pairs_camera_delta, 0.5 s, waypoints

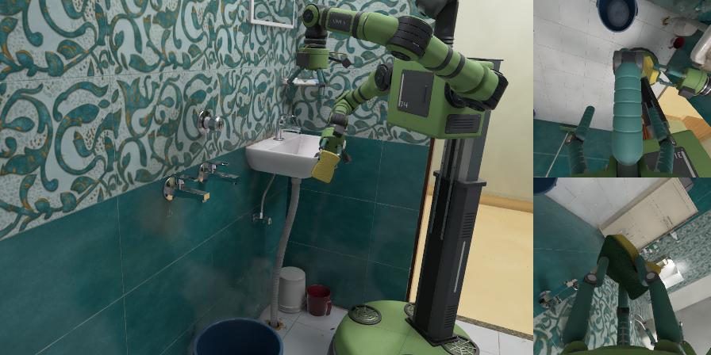R 196 -47 1434, -28 69 -66, 94 7 -33, 45. L 128 -224 1252, -4 95 30, -33 -29 90, 102. Camera 1290, 4 -95 -30

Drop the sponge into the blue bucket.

R: position x=-59 y=+96 z=-25 rotation rx=+6.0 ry=+20.8 rz=+12.2 grip=-1 | L: position x=+1 y=-1 z=+0 rotation rx=+0.0 ry=+0.0 rz=+0.1
